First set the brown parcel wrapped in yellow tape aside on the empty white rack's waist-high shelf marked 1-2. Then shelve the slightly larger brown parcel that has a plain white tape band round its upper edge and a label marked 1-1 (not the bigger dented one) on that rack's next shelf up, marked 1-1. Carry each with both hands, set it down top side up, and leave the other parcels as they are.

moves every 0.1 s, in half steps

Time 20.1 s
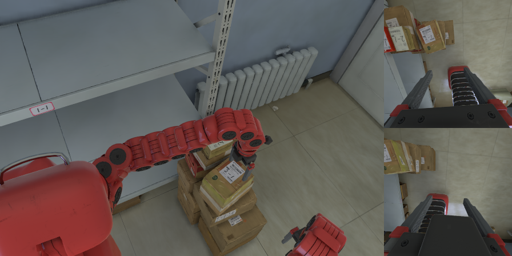C554 R603759309500600500546500411080e570697273 L564758384500600500546500411080e516696377

R499498499500500500460 L499498499500500500460
R500496503504500501460 L504496498498500496460
R505494510511500502460 L511494497494500492460
R512490522523500505500 L522490496489498482460
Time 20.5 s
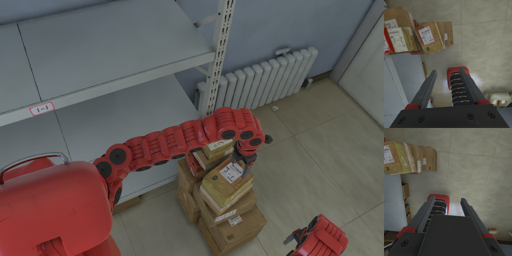C554 R604759310499600503546504411059e570697273 L565758384503600498546497411050e515696378

R520484532534500507460 L535488494485498475460
R524480541544498508460e534520460 L545482495480498468460
R527476550553498508463e535522453 L554478495476498461471e479528540
R526470554558498508500e533532449 L556474495473498456500e471530546
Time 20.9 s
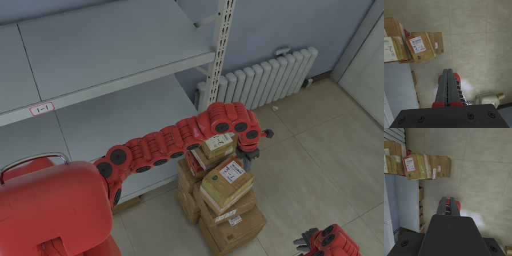C554 R607757316495597524546524414009e575701267 L572755383517598489545482413000e513701382

R525464556561500507500e532542448 L555472496470498453500e467540548
R521462557564500505500 L554468495468498452500
R518462554562502503500 L550464499470498450500
R512460555564502499500 L545460501470498447500
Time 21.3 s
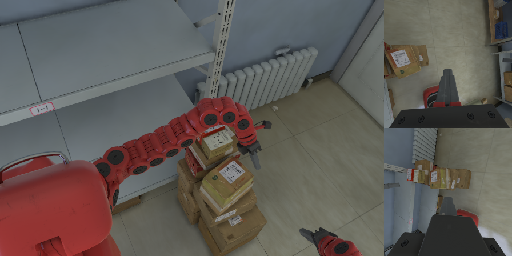C554 R611751325491583555545552428000e580709260 L581751383542587474538457418000e508708389

R508456553564502496500 L540458504470498447500e452554540
R495456555562504492500 L529454510468500446500e446556538
R485452554560504488500 L515452519468498446500
R468456552556506484500 L496452531471496446500
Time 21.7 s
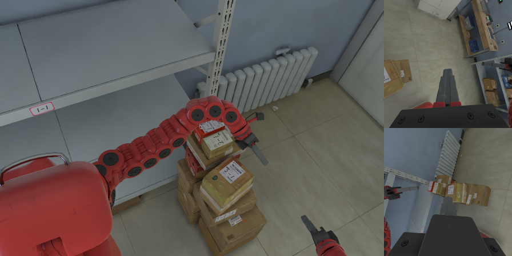C554 R612743336496557582547573451000e578726257 L587743385567562459520432429000e500718395

R457462550551508477500 L481458545474494449500
R448474547543512471500 L461470557480494451500
R442494545534514466500 L443486573490490458500
R439514542524516465500 L428504584497488465500
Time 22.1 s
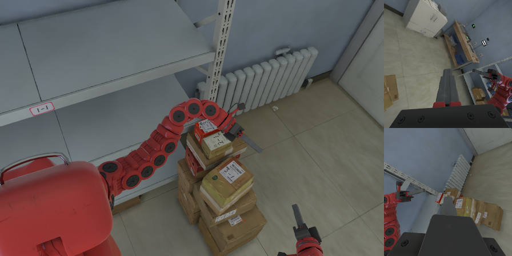C554 R604740343510536593557574465000e565746268 L581739395582539458504422437000e493736398

R438548544517518461500 L417530592507486471500
R434582548510520457500 L408558597522484476500
R429610554500520453500 L408586594535484483500
R422628558491516451500 L411602584545484490500
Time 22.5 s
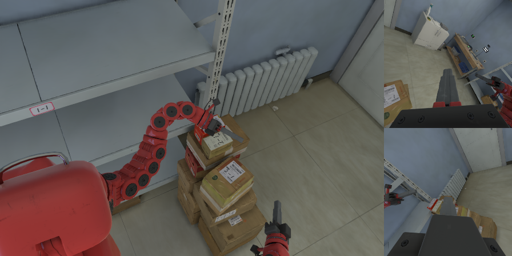C554 R595751350526528593567563462000e543766281 L568746409589532468501428430000e483752398

R416632564487510450500 L419616570552488497500
R414634570484504450500 L429624557557490501500
R415628577484496450500 L434626551561492502500
R420620584485486451500 L440628548561490502500
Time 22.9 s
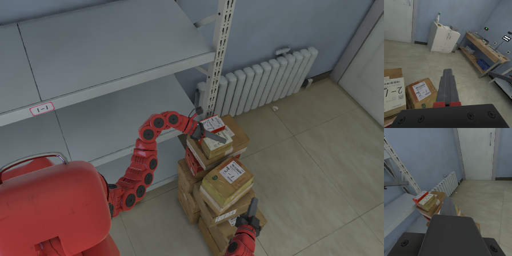C554 R580775364536527589582536456000e522785283 L555768422592537487505456410000e475767393

R433612588485478454500 L437626551561488499500
R454602588486472457500 L436628552559484498500
R485592578486468462500 L431618554555480494500
R515576563489468468500 L431604548548478492500
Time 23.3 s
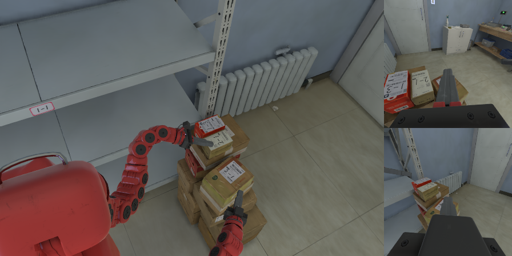C554 R573791377529527592593514467000e520793283 L546786429593537505512483402000e466783384

R534554543492472476500 L438580541537480493500
R542536525494478483500 L449558529527484495500
R534518513497486489500 L465534517517490496500
L479516508
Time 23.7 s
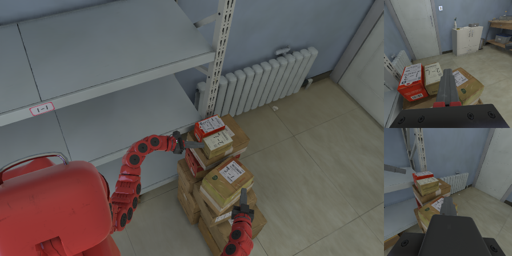C554 R579799383518527594598502480000e531792284 L537798435593531519520499402000e459792377

hold
hold
R500498497
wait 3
R498496496 L498494496
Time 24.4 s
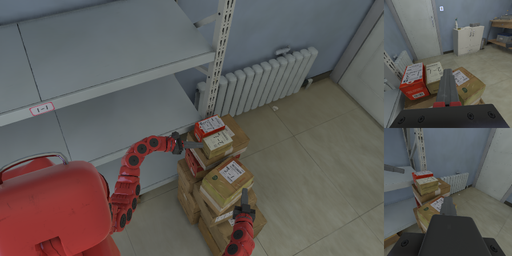C554 R580799384518527594598501481000e533791285 L536799436593531521521501402000e458793376

R500494494
L498494496
hold
hold
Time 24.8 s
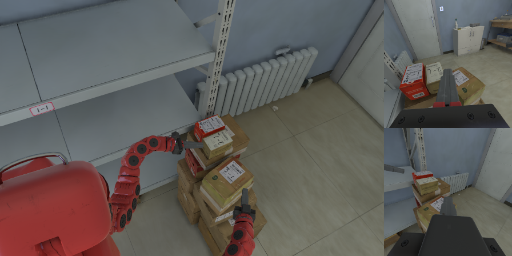C554 R580799383518527594598501481000e533791284 L536799436593531521521501402000e458793376

hold
R497500497 L500498497
R497506497e503506500 L500506497e497510500
R499516499e504518501 L500516497e497520500
R499530499e504530501 L499528499e499534501
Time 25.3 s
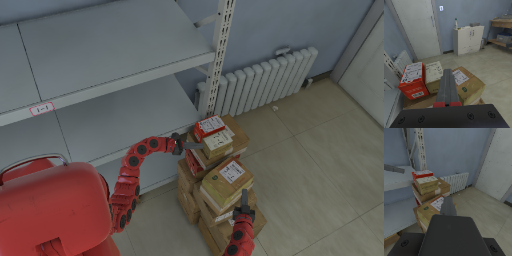C554 R580801383518528594598501481000e533792284 L536800435593531521521501402000e458794376

R499540499e503542503 L499540499e500544500
R500552497e501550501 L499552499e501552499
R500562497e499556501 L499562499e500558497
R500560497e501556501 L499558499e500558497
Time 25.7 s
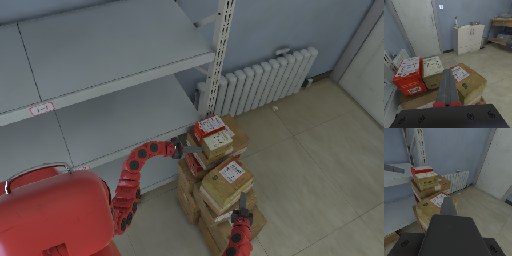C554 R580809383518527594598501481000e533800284 L536808436593531521521501402000e458802376

R497558497e501556501 L499558499e500558497
R497550497e501552501 L500550497e501556499
R497550497e501552501 L500550497e501554499
R500550497e503552503 L500550497e501554499
